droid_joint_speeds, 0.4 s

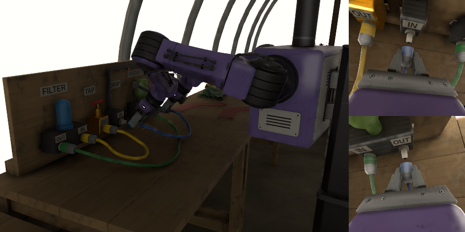R joints 96 40 69 88 -104 -51 -113, 684 -173 77, 63 12 -76, 19 -98 0, 29. L joints 106 19 58 91 -99 -71 -64, 636 82 77, 63 12 -77, 19 -98 0, 28. Torso joints 720. Base. Camera -197 954 432, 57 -78 -26, -80 -59 1

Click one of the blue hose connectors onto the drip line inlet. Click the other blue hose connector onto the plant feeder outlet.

[-0.02, -0.12, 0.00, -0.22, 0.10, 0.06, -0.14, 0.80, -0.03, -0.04, 0.00, -0.18, 0.03, 0.08, -0.15, 1.00, 0.000, 0.000, 0.000, 0.000]
